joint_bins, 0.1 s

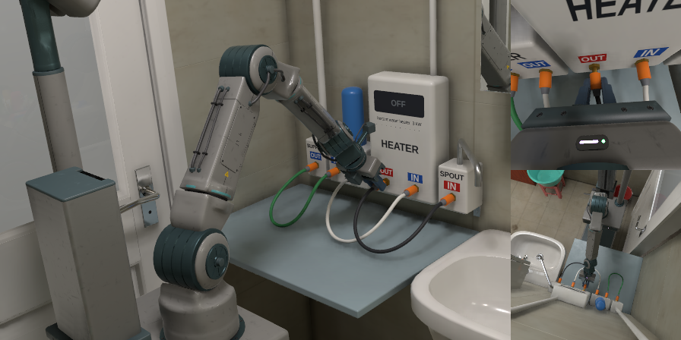R joints -15 33 -7 102 134 -5 55, 716 86 935, 67 0 -74, -1 -100 -1, 19. Torso joints 474. Camera -555 -928 1558, 61 72 -33, 74 -67 -10

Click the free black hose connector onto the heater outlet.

128 128 128 128 128 128 128 1 128
